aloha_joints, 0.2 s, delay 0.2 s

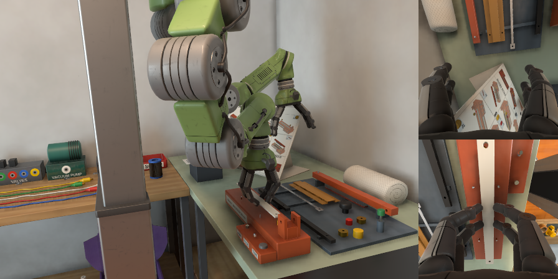R joints -52 -46 68 79 137 125 7, 254 23 84, 0 0 -100, -100 -1 0, 16, tips 18 -16 146, 18 16 146, -18 16 146, -18 -16 146. L joints 20 -4 62 59 127 151 94, 517 317 207, 9 -12 -99, -99 12 -11, 126, tips 18 74 147, 18 -74 147, -18 -74 147, -18 74 147. Torso joints 811. Base. Camera -116 -852 472, 25 94 -22, 96 -27 -6
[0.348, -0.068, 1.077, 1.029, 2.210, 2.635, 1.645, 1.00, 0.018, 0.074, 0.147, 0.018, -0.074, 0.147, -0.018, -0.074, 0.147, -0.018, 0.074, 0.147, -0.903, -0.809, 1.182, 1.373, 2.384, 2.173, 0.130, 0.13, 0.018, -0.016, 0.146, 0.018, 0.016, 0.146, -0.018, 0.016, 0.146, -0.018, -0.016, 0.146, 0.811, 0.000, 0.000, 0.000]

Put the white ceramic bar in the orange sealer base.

[0.348, -0.068, 1.077, 1.029, 2.210, 2.635, 1.645, 1.00, 0.018, 0.074, 0.147, 0.018, -0.074, 0.147, -0.018, -0.074, 0.147, -0.018, 0.074, 0.147, -0.900, -0.795, 1.156, 1.371, 2.396, 2.143, 0.152, 0.01, 0.018, -0.004, 0.141, 0.018, -0.003, 0.138, -0.018, -0.003, 0.138, -0.018, 0.003, 0.138, 0.811, 0.000, 0.000, 0.000]
